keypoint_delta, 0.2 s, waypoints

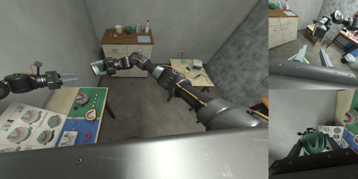R -248 401 430, -96 2 -26, 2 100 1, 75. L -359 402 361, 75 40 53, 61 -10 -79, 45. Base. Camera 725, 0 83 56, 100 0 0

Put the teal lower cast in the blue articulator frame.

R500500500500509500499490500 L483492497474557481469559478 B500500500
